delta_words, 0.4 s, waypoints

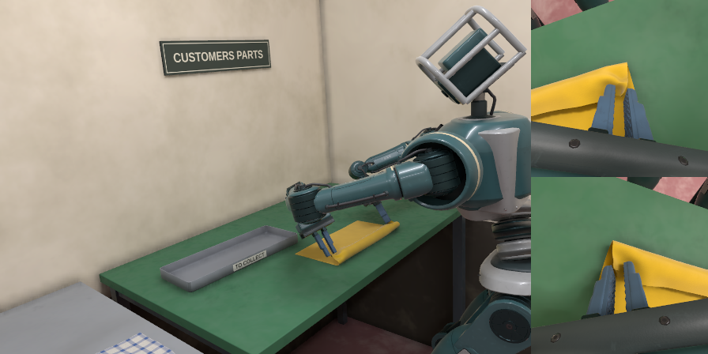R 390 538 1512, 38 84 -38, -31 -27 -91, 12. L 148 538 1271, 38 83 -40, -91 26 -33, 13. Base. Camera 571, -2 22 98, 100 10 0

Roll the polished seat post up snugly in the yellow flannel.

R left 9 up 28 near 3 tipaway 3 ccw 13 tipleft 11 open 38 L right 5 up 27 away 9 tipaway 10 cw 13 tipleft 3 open 38 B500500500
